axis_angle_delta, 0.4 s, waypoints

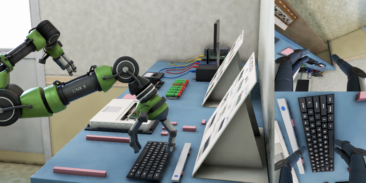R 559 -344 45, 0 0 -100, -86 50 0, 74, tips 0 -46 146, 12 45 147, -12 45 147. L 415 418 137, 49 28 -83, -40 91 8, 59, tips 0 39 146, 12 -37 147, -12 -37 147. Base. Camera 222 -1399 503, 26 93 -26, 96 -28 -3

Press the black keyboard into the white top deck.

right position: 0.0 0.1 -1.6; gripper: 6.5; thumb: 0.0 0.4 0.0; index: 0.0 -0.5 0.0; middle: 0.0 -0.5 0.0
left position: 0.0 0.0 0.0; gripper: 6.0; thumb: 0.0 0.1 0.0; index: 0.0 0.0 0.0; middle: 0.0 0.0 0.0
base: 0.0 0.0 0.0
